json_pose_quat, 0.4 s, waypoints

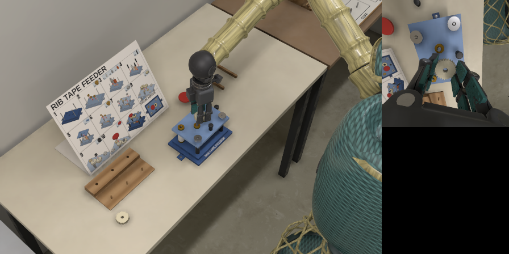R 633 -25 169, 0 1 -100, -77 64 1, 38. Base. Camera 154 985 1486, 28 -56 -78, -89 -46 0
{"arm": {"position": [0.633, -0.025, 0.169], "rotation": [0.001, -0.425, 0.905, 0.004], "gripper": 0.038}, "base": [0.000, 0.000, 0.000]}

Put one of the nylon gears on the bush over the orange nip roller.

{"arm": {"position": [0.633, -0.063, 0.156], "rotation": [-0.003, -0.474, 0.881, -0.001], "gripper": 0.027}}
